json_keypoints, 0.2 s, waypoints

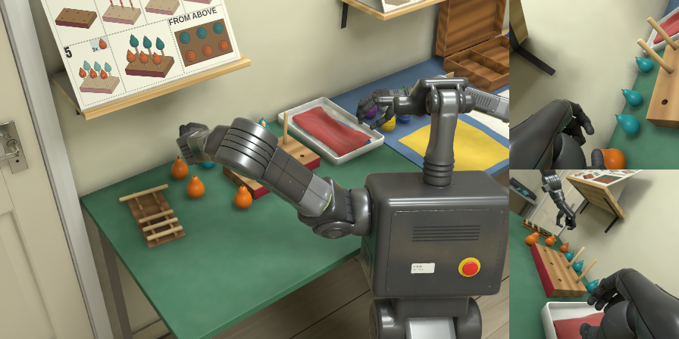R 542 55 128, 6 49 -87, 10 86 50, 26, tips 15 26 125, 21 67 126, 4 68 125, -12 68 122, -27 69 109. L 405 551 133, 38 20 -90, -93 10 -36, 12, tips 18 -28 107, 18 -66 108, 6 -44 74, -10 -40 66, -22 -39 59. Base. Camera -870 431 1083, 78 -2 -62, -3 -100 0
{"right": {"points": [535.1, -4.4, 231.7, 539.6, 34.7, 116.0, 544.4, 74.8, 139.1], "thumb": [15.1, 26.0, 124.8], "index": [20.9, 67.4, 125.6], "middle": [4.0, 67.6, 125.5], "ring": [-12.5, 68.2, 121.9], "little": [-27.4, 69.4, 109.0]}, "left": {"points": [359.3, 527.6, 241.6, 389.9, 552.7, 127.2, 419.4, 549.4, 138.8], "thumb": [17.8, -28.0, 106.7], "index": [17.7, -65.9, 108.0], "middle": [6.4, -43.8, 74.1], "ring": [-9.9, -39.9, 65.8], "little": [-21.5, -38.6, 59.3]}, "base": [0.0, 0.0, 0.000]}

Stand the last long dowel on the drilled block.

{"right": {"points": [534.3, -3.5, 232.3, 539.5, 34.3, 116.0, 544.0, 75.7, 139.6], "index": [20.9, 68.1, 125.5], "middle": [4.3, 67.1, 125.3], "ring": [-12.3, 67.7, 121.7], "little": [-27.5, 69.5, 108.9]}, "left": {"points": [352.2, 598.5, 233.7, 373.3, 604.9, 114.7, 403.6, 607.5, 124.5], "thumb": [17.7, -27.6, 106.4], "index": [17.7, -65.8, 107.5], "middle": [6.4, -43.8, 73.5], "ring": [-10.0, -40.0, 65.6], "little": [-21.3, -38.6, 59.4]}, "base": [0.4, -0.5, -0.001]}
